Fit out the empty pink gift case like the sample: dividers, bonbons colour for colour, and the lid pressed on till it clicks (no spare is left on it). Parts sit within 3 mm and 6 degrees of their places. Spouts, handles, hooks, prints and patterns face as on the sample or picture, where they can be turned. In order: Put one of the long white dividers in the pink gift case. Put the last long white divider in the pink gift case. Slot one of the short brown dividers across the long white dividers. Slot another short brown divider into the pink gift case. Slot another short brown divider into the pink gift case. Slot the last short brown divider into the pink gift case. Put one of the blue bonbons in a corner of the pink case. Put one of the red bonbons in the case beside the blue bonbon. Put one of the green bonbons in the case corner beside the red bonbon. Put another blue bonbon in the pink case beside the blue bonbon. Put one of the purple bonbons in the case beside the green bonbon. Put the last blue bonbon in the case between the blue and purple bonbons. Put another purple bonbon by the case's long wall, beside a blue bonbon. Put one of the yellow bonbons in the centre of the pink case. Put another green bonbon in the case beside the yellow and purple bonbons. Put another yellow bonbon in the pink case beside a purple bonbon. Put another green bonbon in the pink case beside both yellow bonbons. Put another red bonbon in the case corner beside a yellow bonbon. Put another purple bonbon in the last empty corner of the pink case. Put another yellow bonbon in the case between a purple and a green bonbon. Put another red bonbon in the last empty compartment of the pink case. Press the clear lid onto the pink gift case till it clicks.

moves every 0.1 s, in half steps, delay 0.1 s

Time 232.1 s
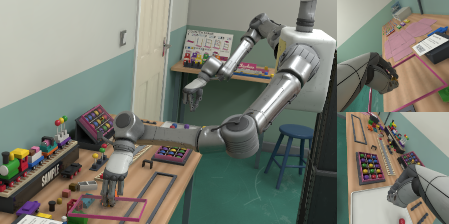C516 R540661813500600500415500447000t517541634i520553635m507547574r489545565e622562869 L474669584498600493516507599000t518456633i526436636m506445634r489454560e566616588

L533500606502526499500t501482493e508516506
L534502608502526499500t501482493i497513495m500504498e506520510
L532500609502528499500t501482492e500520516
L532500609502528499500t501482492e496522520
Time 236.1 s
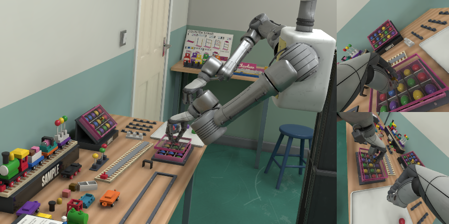C516 R540661814500600500415500447000t517541634i520554635m507547574r489545565e622562869 L522684764494600500599506486000t518456634i526436635m506444635r489454560e549636671

Ri500503500 L500496494t500483493e493494498
Ri500503500 Lt500483493
Ri499503500 Lt499483493
Ri499502500 Lt499483493
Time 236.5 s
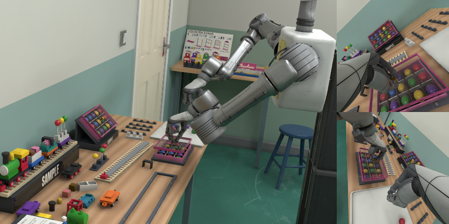C516 R540661814500600500415500447000t517541634i519553635m507547574r489545565e622562869 L522684763494600500599506487000t518456634i526436635m506444635r489454560e548636670

L502498499t499483493
Lt499483493
Ri500503500 L500500497502500499500t499483493
Ri500503500 L502504496503500497500t499483493
Ri500503500 L502508496503500497500t499483493
Ri500503500 L502510496502500496500t499483493
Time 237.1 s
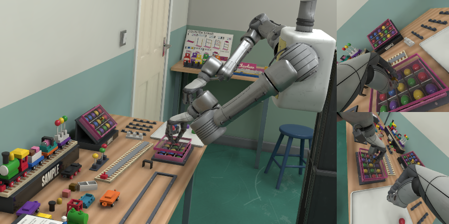C516 R540661814500600500415500447000t517541634i520553635m507547574r489545565e622562869 L522685763496600502599505487000t518456634i526436635m506444635r489454560e548636669

Ri500503500 L502508496502500496500t499483493
Ri500503500 L500506497503500497500t499483493
Ri500503500 L502506499t499483493
Ri500503500 L503504497t499483493
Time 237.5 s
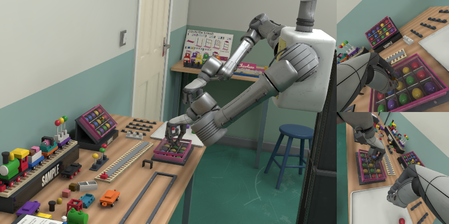C516 R540661814500600500415500447000t517541634i520553635m507547574r489545565e622562869 L522687763498600503599503487000t518456634i526436635m506444635r489454560e549637668

Ri500503500 L505500496t499483493
Ri500503500 L503498495t499483493
Ri500503500 L503498495t499483493
Ri500503500 L503500495t499483493
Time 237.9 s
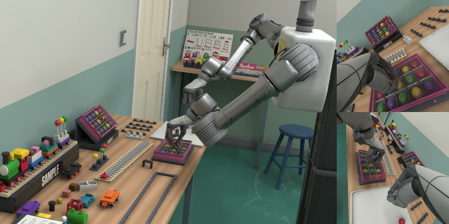C516 R540661814500600500415500447000t517541634i520553635m507547574r489545565e622562869 L522688762498600503599503487000t518456634i526436635m506444635r489454560e549638668

Ri500502500 L503502495503500503500t499483493
L505502496t499483493
L503502497503500503500t499483493
Ri500503500 L502502499t499483493
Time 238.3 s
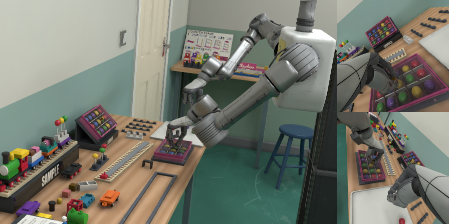C516 R540661814500600500415500447000t517541634i520553635m507547574r489545565e622562869 L523688762496600505599505487000t518456634i526436635m506444635r489454560e550638667

Ri500503500 L500502497t499483493
Ri500503500 Lt499483493
Ri500503500 Lt499483493
Ri500503500 Lt498483493
Ri500503500 Lt498483493
Ri500503500 Lt498483493
Ri500502500 L502500499t498483493
L502504499t498483493
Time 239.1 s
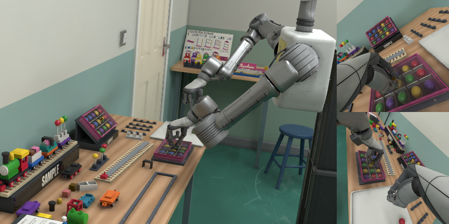C516 R540661814500600500415500447000t517541634i520553635m507547574r489545565e622562869 L523689762496600505599505487000t518456634i526436635m506444635r489454560e550639667

L503506497t498483493
L503508497t498483493
L502512499t498484493
L502516499t498484494
